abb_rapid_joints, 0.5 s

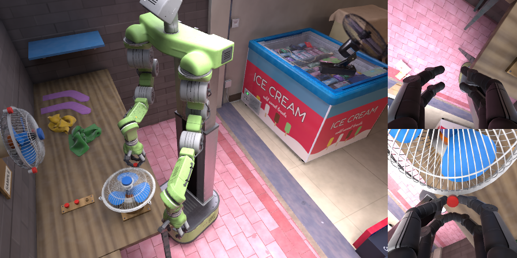R joints -42 -43 90 59 131 133 -139, 334 27 164, 0 0 -100, 66 -75 0, 14, tips 18 -14 144, 18 16 145, -18 4 141, -18 -5 142. L joints 35 -22 75 48 135 127 -162, 409 424 125, 0 -1 -100, 13 -99 0, 30, tips 18 23 147, 18 -23 147, -18 -23 146, -18 23 147. Torso joints 817. Base. Camera 717 860 1196, -51 -53 -68, -72 69 0
T_ROB_R: MoveAbsJ [-41.6,-42.8,89.5,58.6,130.8,133.0,-139.0], vmax, fine, tool0;
T_ROB_R: g_MoveTo 13.8;
T_ROB_R: Set_thumb [17.9,-14.0,144.1];
T_ROB_R: Set_index [18.4,15.8,144.6];
T_ROB_R: Set_middle [-18.4,3.9,141.5];
T_ROB_R: Set_ring [-18.4,-4.6,141.5];
T_ROB_L: MoveAbsJ [34.6,-22.0,74.7,48.4,135.4,126.5,-161.9], vmax, fine, tool0;
T_ROB_L: g_MoveTo 29.9;
T_ROB_L: Set_thumb [18.4,23.0,146.6];
T_ROB_L: Set_index [18.4,-22.9,146.7];
T_ROB_L: Set_middle [-18.4,-22.7,146.2];
T_ROB_L: Set_ring [-18.4,22.9,146.8];
Set_torso [816.5];
Set_base [0.0,0.0,0.0];

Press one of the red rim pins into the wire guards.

T_ROB_R: MoveAbsJ [-41.5,-41.7,87.1,58.4,132.2,131.1,-137.8], vmax, fine, tool0;
T_ROB_R: g_MoveTo 0.0;
T_ROB_R: Set_thumb [18.9,27.1,112.9];
T_ROB_R: Set_index [18.4,-39.1,94.2];
T_ROB_R: Set_middle [-18.4,-40.8,96.9];
T_ROB_R: Set_ring [-18.4,40.3,96.9];
T_ROB_L: MoveAbsJ [34.5,-21.6,74.5,48.1,135.3,126.6,-161.8], vmax, fine, tool0;
T_ROB_L: g_MoveTo 30.2;
T_ROB_L: Set_thumb [18.4,23.2,147.0];
T_ROB_L: Set_index [18.4,-23.2,146.8];
T_ROB_L: Set_middle [-18.4,-23.0,146.7];
T_ROB_L: Set_ring [-18.4,23.1,147.1];
Set_torso [815.7];
Set_base [-0.1,0.0,0.0];
